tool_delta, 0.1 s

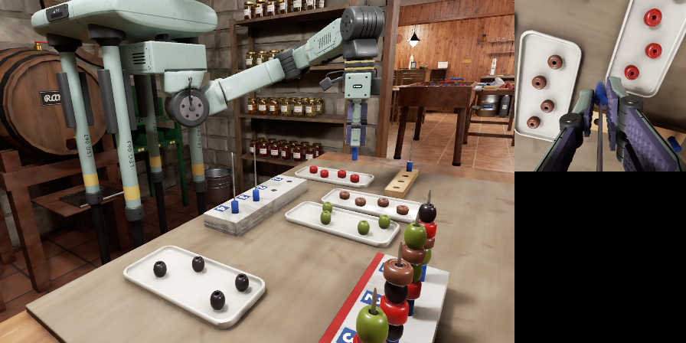R 226 152 738, 1 100 0, 33 -1 95, 12. Base. Camera 291, -1 29 96, 100 3 0

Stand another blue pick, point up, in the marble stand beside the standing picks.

R545466503501501500497
